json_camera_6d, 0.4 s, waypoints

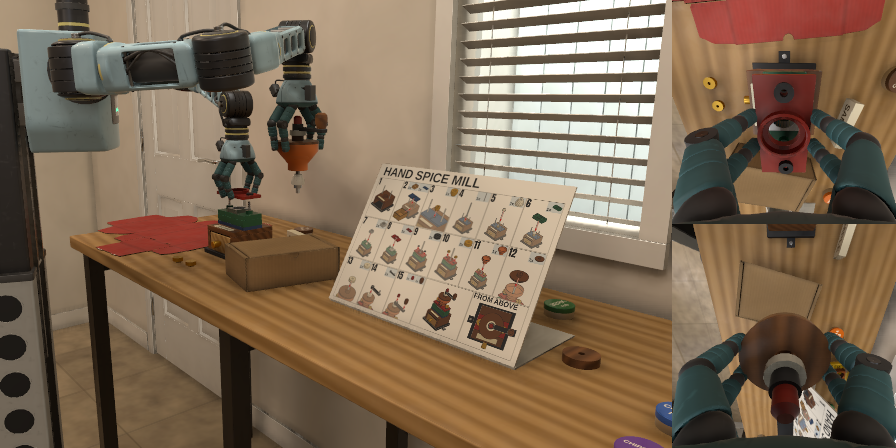R -83 -172 1282, -1 98 21, 74 -14 66, 76, tips 19 -45 131, 19 47 131, -19 47 131, -19 -45 131. L -249 -82 1522, -1 98 21, 74 -14 65, 50, tips 19 33 131, 19 -33 131, -19 -33 131, -19 33 131. Base. Camera 406, 1 -98 -21
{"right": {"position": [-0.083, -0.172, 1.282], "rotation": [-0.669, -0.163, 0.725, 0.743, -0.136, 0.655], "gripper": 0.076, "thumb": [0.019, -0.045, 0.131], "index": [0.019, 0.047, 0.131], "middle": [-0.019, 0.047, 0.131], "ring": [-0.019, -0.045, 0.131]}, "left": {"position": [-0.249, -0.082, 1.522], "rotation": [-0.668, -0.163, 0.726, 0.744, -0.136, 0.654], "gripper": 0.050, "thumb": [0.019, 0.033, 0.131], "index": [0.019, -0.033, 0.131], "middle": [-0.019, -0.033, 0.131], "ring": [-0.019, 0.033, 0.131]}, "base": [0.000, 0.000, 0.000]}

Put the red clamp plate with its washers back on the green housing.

{"right": {"position": [-0.083, -0.174, 1.282], "rotation": [-0.669, -0.162, 0.725, 0.743, -0.137, 0.655], "gripper": 0.061, "thumb": [0.018, -0.017, 0.128], "index": [0.025, 0.004, 0.122], "middle": [-0.013, 0.005, 0.122], "ring": [-0.014, -0.005, 0.122]}, "left": {"position": [-0.249, -0.075, 1.522], "rotation": [-0.662, -0.159, 0.733, 0.750, -0.140, 0.647], "gripper": 0.036, "thumb": [0.019, 0.019, 0.128], "index": [0.019, -0.010, 0.125], "middle": [-0.019, -0.010, 0.125], "ring": [-0.019, 0.010, 0.125]}, "base": [0.000, 0.000, 0.000]}
